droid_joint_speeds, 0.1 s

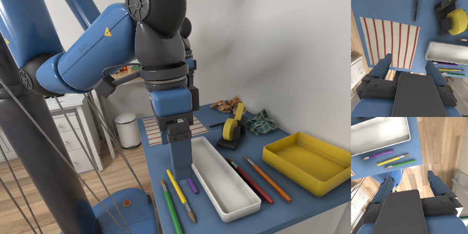R joints 42 -4 116 0 -113 -42, 319 -431 207, 0 0 -100, 0 -100 0, 94. L joints -33 16 88 0 -105 33, 460 -32 190, 0 0 -100, 0 -100 0, 94. Torso joints 823. Base. Camera 275 -688 397, 18 89 -42, 97 -24 -10

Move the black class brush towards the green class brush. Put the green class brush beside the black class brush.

[0.01, -0.01, -0.07, 0.00, 0.08, -0.01, 0.00, -0.01, -0.01, -0.07, 0.00, 0.07, 0.01, 0.00, -0.089, 0.000, 0.000, 0.00]
